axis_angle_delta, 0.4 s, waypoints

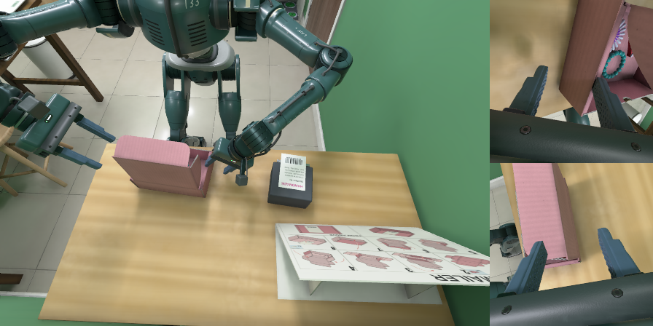R 546 -94 248, 6 58 -81, 99 -10 0, 60. L 479 137 61, -4 -54 -84, -10 -84 54, 54. Base. Camera 793 226 670, -48 -1 -88, -3 100 1

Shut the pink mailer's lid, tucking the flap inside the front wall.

right position: 2.0 8.2 -0.4; rotation: -0.99 0.15 -0.07 5.8
left position: 0.0 0.1 -1.8; rotation: 0.99 0.08 0.12 2.7; gripper: 5.0
base: 0.0 0.0 0.0
